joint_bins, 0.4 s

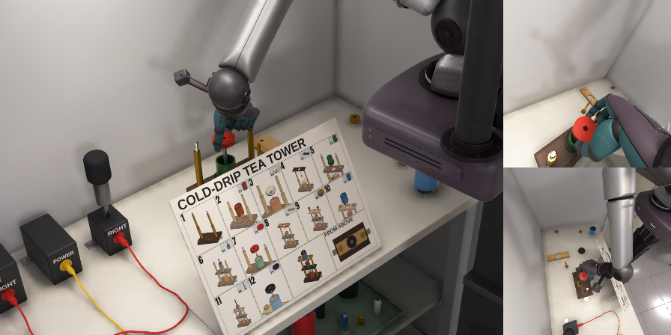R joints 1 71 42 103 74 -73 -4, 513 151 241, 25 11 -96, 42 -91 0, 28, tips 14 17 124, 15 75 125, 7 45 63, -10 43 56, -22 42 51. Torso joints 936. Base. Camera -546 1045 1170, 60 -55 -59, -70 -71 -5

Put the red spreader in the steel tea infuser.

128 128 128 128 128 128 128 34 128 128 128 128 128 128 128 128 128 128 128 128 128 128 128 128 128 128 128
